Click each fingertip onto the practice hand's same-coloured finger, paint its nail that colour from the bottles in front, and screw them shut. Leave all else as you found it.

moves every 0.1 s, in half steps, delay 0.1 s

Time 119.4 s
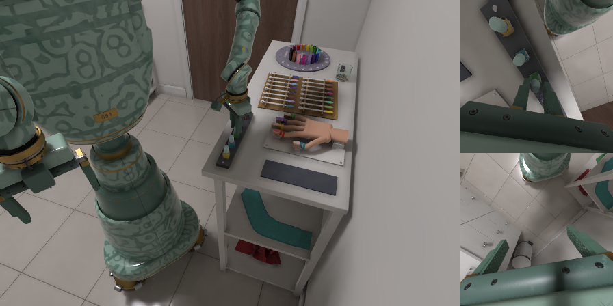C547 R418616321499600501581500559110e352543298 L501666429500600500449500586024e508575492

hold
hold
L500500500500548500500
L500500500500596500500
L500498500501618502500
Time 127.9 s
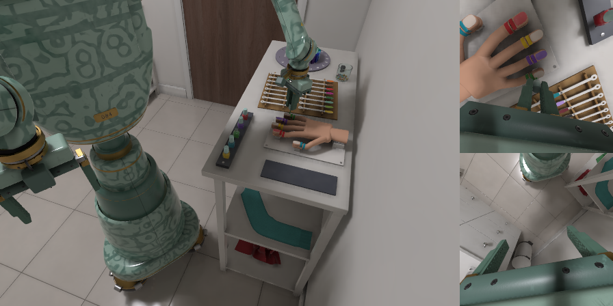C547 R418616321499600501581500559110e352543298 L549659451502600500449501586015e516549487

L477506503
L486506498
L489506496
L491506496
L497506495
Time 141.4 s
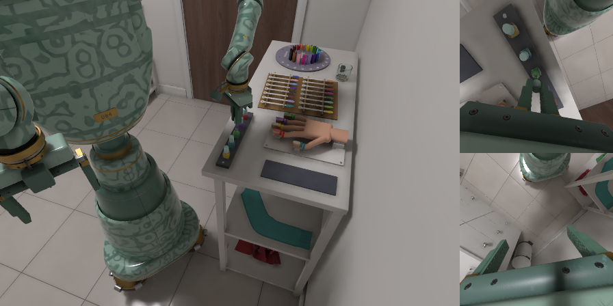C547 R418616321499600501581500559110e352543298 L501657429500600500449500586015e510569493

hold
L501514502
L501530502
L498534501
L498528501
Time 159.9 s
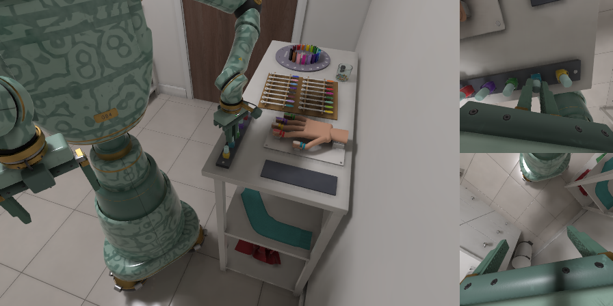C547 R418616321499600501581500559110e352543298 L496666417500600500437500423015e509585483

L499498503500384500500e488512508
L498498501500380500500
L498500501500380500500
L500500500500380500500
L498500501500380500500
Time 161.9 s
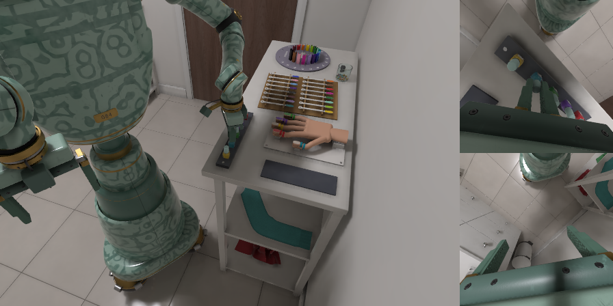C547 R418616321499600501581500559110e352543298 L497665417500600500461500592015e493600489

L499474498
L500466500500500500500
L500464500
L500466500e513486503
L500480500
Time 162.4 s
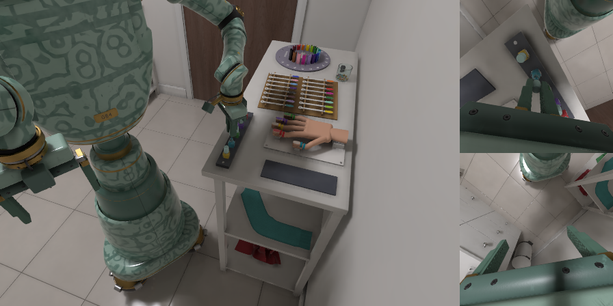C547 R418616321499600501581500559110e352543298 L497657417500600500457500590015e497596489

L498492501
hold
L503498501
L518494500
L539488498
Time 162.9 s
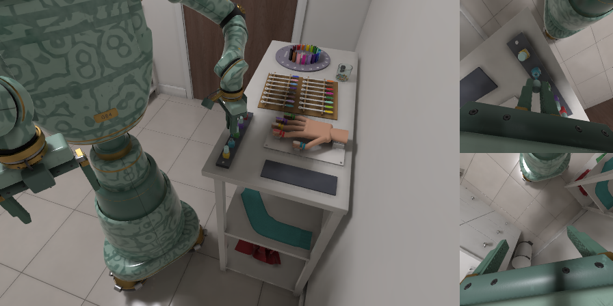C547 R418616321499600501581500559110e352543298 L497655417500600500457500590015e497595489

L570492496
L594498495
L606500494e515498481
L609502494e514506475
L607502495e516508470
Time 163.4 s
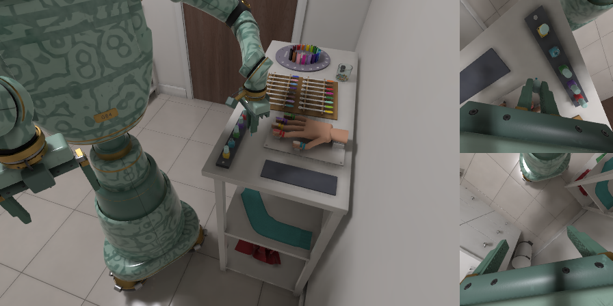C547 R418615321499600501581500559110e352543298 L518654415499600500457500590015e502593485

L607502495e517510462
L606500494
L602502494
L585500495
L564500497
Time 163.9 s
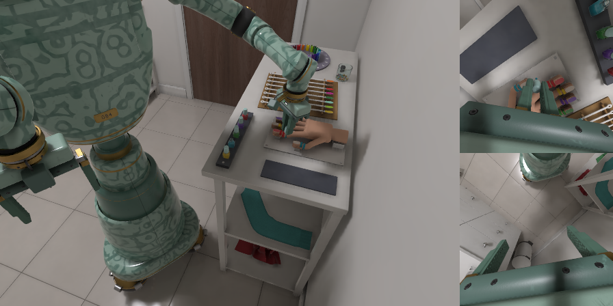C547 R418616321499600500581500559110e352543298 L546655414499600500457500590015e507595474

L535500498
hold
hold
hold
L502510499
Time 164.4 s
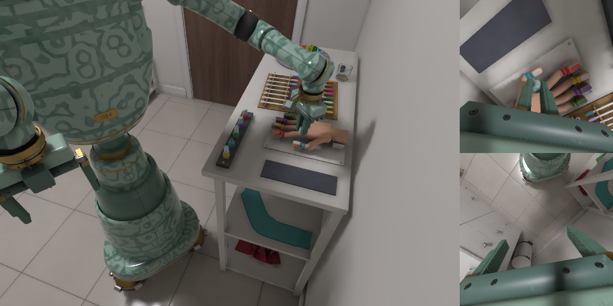C547 R418616321499600501581500559110e352543298 L552655413500600500457500590015e508595471

L504520496
L504520494
L501514497
hold
hold
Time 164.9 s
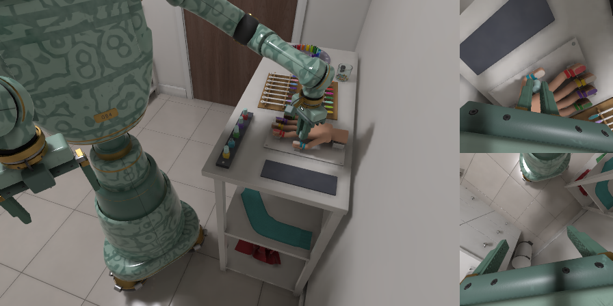C547 R418616321499600501581500559110e352543298 L553658413500600500457500590015e508597469

L489506505
L481506507
L473506509
L471506510
L478506504
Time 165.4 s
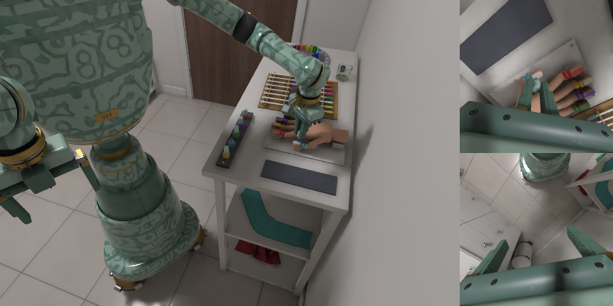C547 R418616321499600501581500559110e352543298 L550658414502600499457501590015e507596473

L487506497
hold
L493506495
L497506495
L499506494
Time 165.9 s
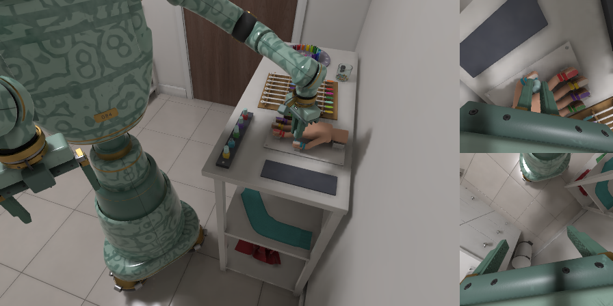C547 R418616321499600500581500559110e352543298 L549658414501600501457500590015e507596472

L504506494
L507506492
L511506490
L515506490
L518506491
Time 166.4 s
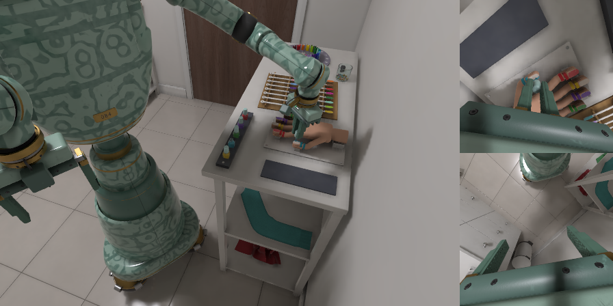C547 R418615321499600500581500559110e351543298 L550658413499600501457499590015e507597470

L518506491
L509506491
L500506491
L495506494
L491506496
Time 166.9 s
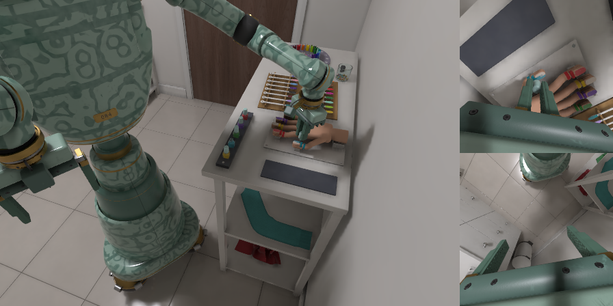C547 R418615321499600500581500559110e352543298 L552658412500600501457499590015e508597468

L487506500
L479506504e491508509
L476506505
L475506508
hold
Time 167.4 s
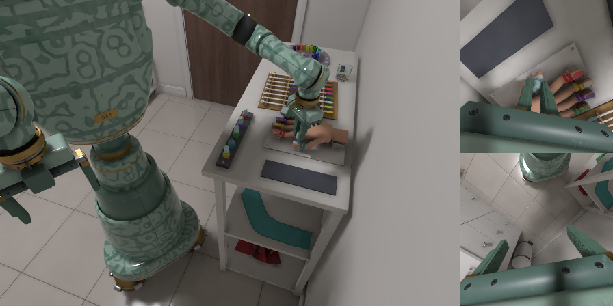C547 R418616321499600501581500559110e351543298 L549658412501600499457501590015e506598471

L491504504
L497496504
L504486504
L518480504
L523482506
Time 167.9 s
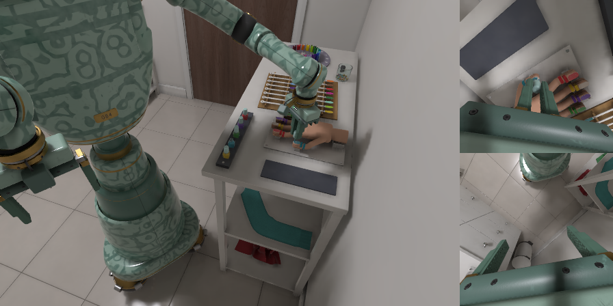C547 R418616321499600501581500559110e352543298 L549657413500600500457500590015e507596472

L518488504
hold
hold
hold
L498510496
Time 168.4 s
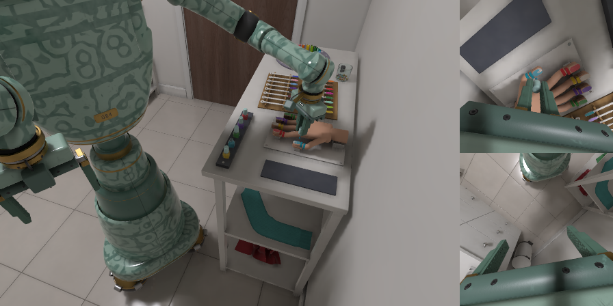C547 R418616321499600501581500559110e352543298 L552655413500600500457500590015e508595471

L496520493
L496520493
L498514496
L499508498
L498506501
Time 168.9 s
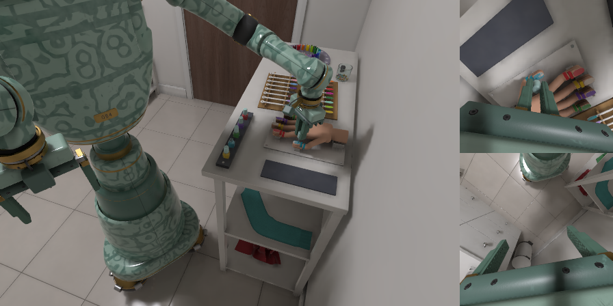C547 R418615321499600501581500559110e352543298 L552658412500600500457500590015e507597469

L496506502
L493506504
L488506504
L485506505
L485506505
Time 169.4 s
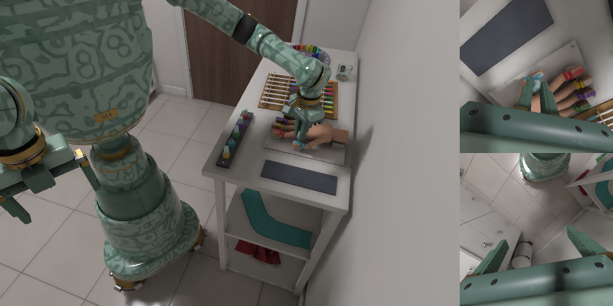C547 R418616321499600501581500559110e352543298 L551658412501600499457501590015e507597471

L485506505
L485506505
L487506504
L496506497
L505506493
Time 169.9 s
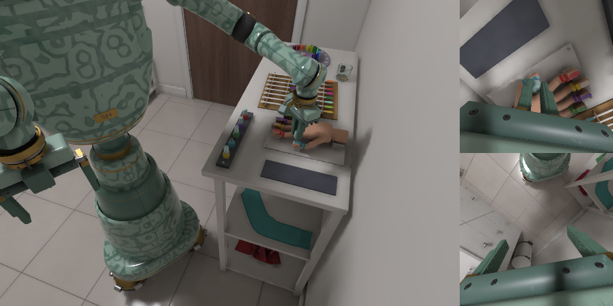C547 R418616321499600501581500559110e352543298 L549658413501600499457501590015e506597472

L505506493
L502506495
L496506497
L495506498
L491506500
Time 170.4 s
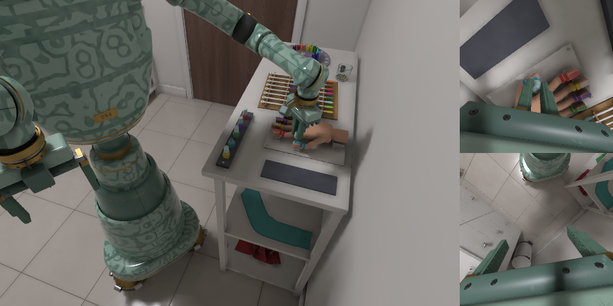C547 R418616321499600500581500559110e352543298 L549658413500600501457500590015e507597471

L488506499
hold
L494504501
L499496503
L506486504
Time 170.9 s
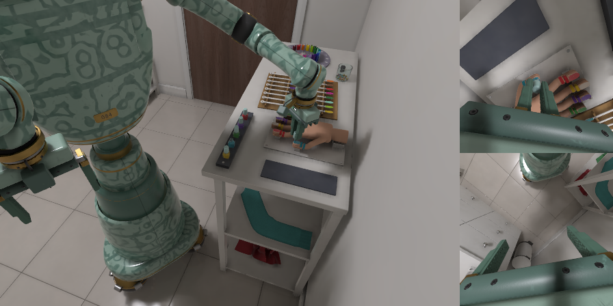C547 R418616321499600501581500559110e351543298 L548658412501600500457501590015e507597472

L518480504
L523482506
L517490503
hold
hold
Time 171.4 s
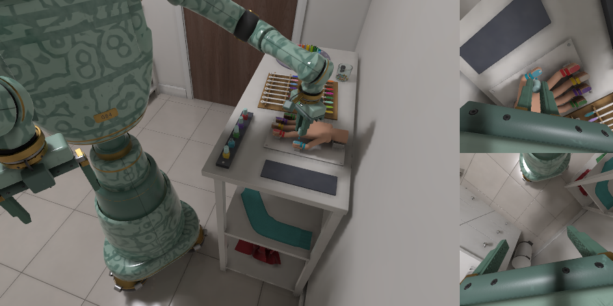C547 R418616321499600501581500559110e352543298 L552655413500600500457500590015e508595471

L498498501
L498500501
L493508499
L487518497
L487520497
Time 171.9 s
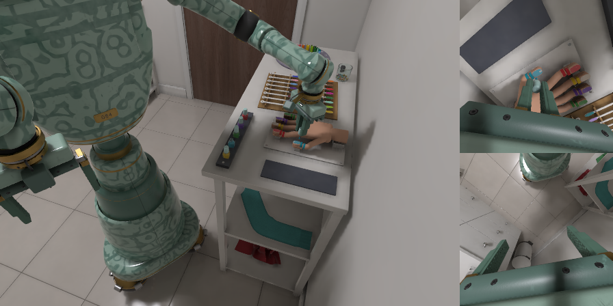C547 R418616321499600501581500559110e352543298 L551656413500600500457500590015e508596471

L493516499
hold
hold
L496506502
L493506504
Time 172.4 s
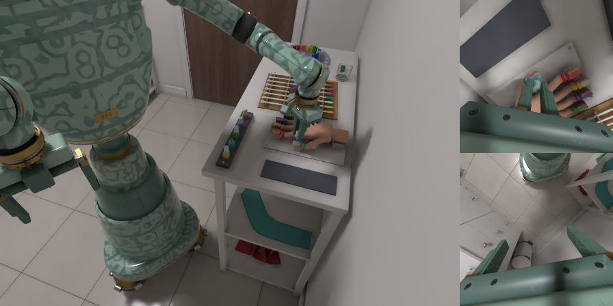C547 R418616321499600501581500559110e352543298 L550658413500600500457500590015e507597471

L489506505
L487506504
L487506504e494508501
L489506505
hold
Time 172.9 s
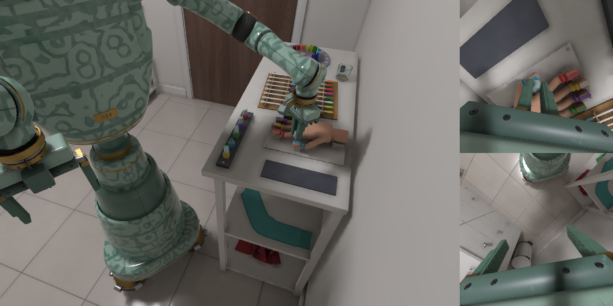C547 R418616321499600501581500559110e352543298 L548658413501600499457501590015e506597473

L495504503
L499496503
L505486502
L518480500
L524482499
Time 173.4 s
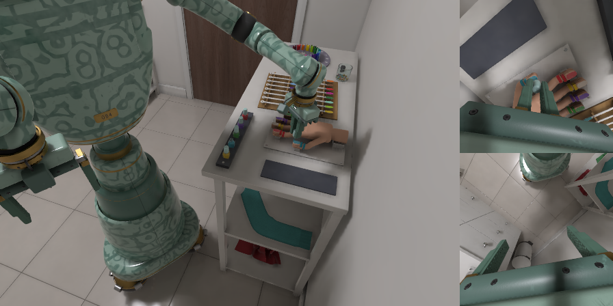C547 R418616321499600501581500559110e352543298 L549657414500600500457500590015e507596472

L517490498
hold
hold
hold
L474498502
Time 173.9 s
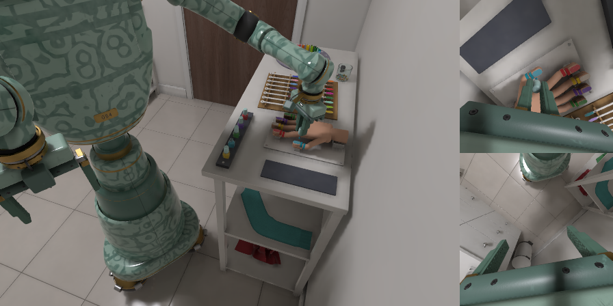C547 R418616321499600501581500559110e352543298 L552655413500600500457500590015e508596471

L445498503
L416498506
L396496507
L385498506e479492547
L383498507e478496540
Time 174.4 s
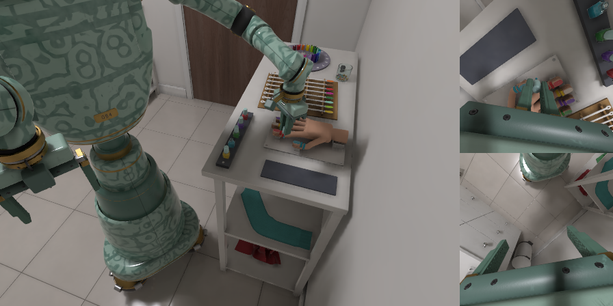C547 R418616321499600501581500559110e352543298 L533655414501600500457500590015e504593482

L381498508e479498533
L383498507e480500528
L387498507e480504519
L398500506e479510513
L430510504
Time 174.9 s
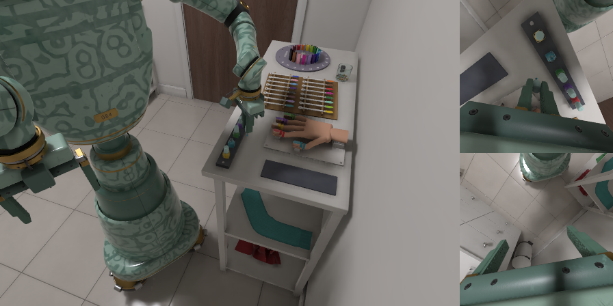C547 R418615321499600501581500559110e352543298 L506654416501600500457500590015e500593488

L462518501
L485514501
L494506501
hold
hold
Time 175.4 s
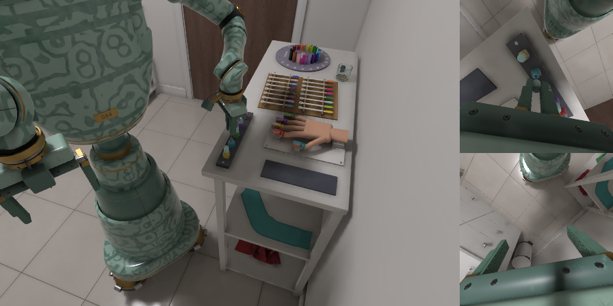C547 R418616321499600501581500559110e352543298 L496657417500600500457500590015e496596489

L501514502
L503530501
L500532500
L500526500
L498522501
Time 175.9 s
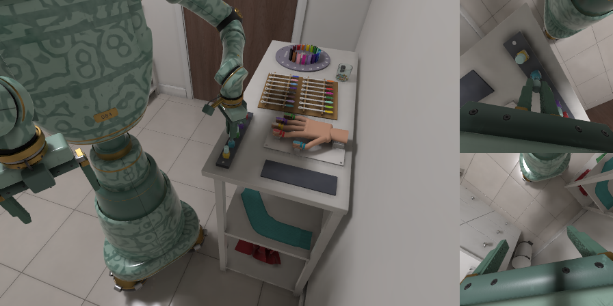C547 R418616321499600501581500559110e352543298 L496662417500600500457500590015e493599489

L498518501
L500512500
L500508500500508500500
L500506500500548500500
L500506500500590500500e517488498
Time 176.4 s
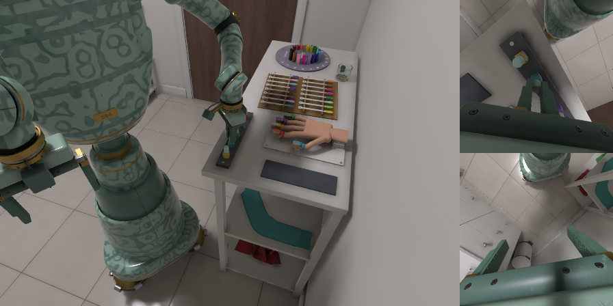C547 R418615321499600501581500559110e352543298 L496666417500600500462500592015e493600488

L500506500500614500500
L500506500500620500500
L500506500500620500500e520482495
L500506500502620499500
L500506500502620499500
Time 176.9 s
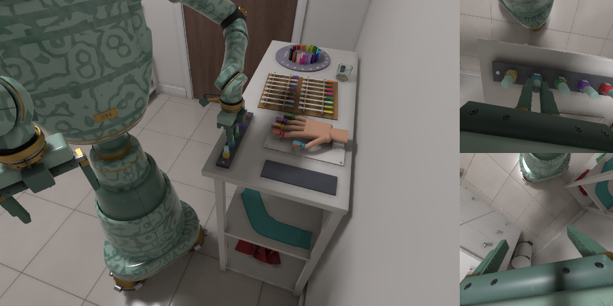C547 R418615321499600500581500559110e352543298 L496666417500600500558500582015e499594487

L500506500500622500500e515486495
L500506500500622500500
L500506500500620500500
L500506500500620500500
L498506501500620500500e511492495
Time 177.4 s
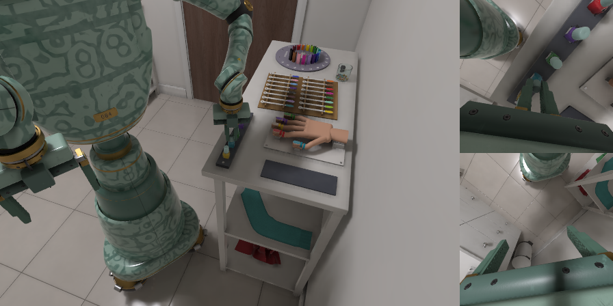C547 R418616321499600500581500559110e352543298 L496666417500600500599500488015e504590486

L498506501500620500500
L498506501500620500500
L498506501500622500500
L498506501503622501500
L498506501503620501500
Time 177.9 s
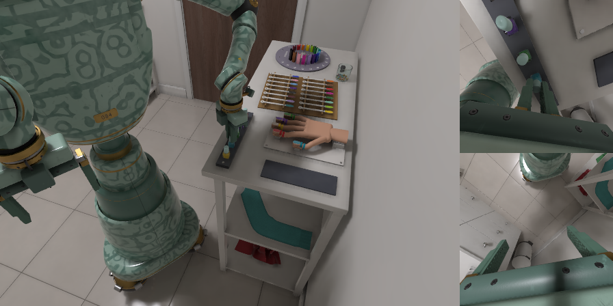C547 R418615321499600500581500559110e352543298 L496666417500600500536500407015e507587484

L498506501500620500500e503496496
L498506501500620500500
L498506501501620502500
L498506501501620502500
L498506501501620502500
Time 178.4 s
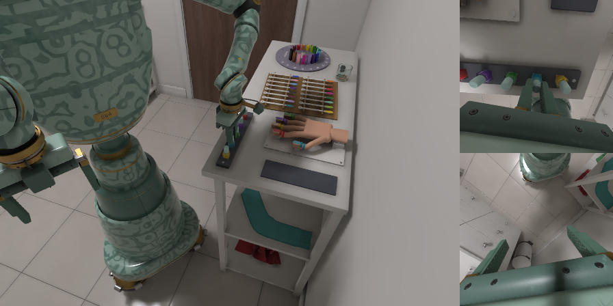C547 R418616321499600501581500559110e352543298 L496666417500600500436500423015e509584483

L498506501500622500500
L498506501500622500500
L498506501500620500500
L498506501503612501500e501504497
L498506501502572499500
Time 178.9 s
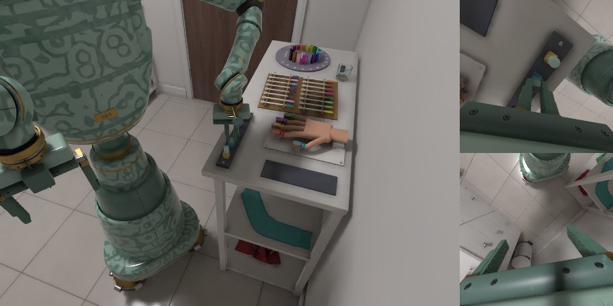C547 R418616321499600501581500559110e352543298 L496666417500600500402500519015e511583482

L498506501500530500500
hold
hold
L498504501500500500510
hold
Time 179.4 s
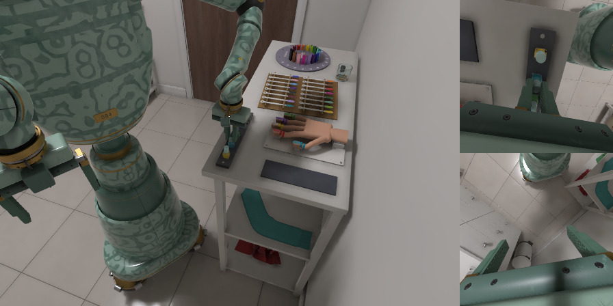C547 R418615321499600501581500559110e352543298 L496666417500600500409500541015e511583482

L500504500
hold
L500498500500492500500
L500498500500450500500
L501498502500406500500
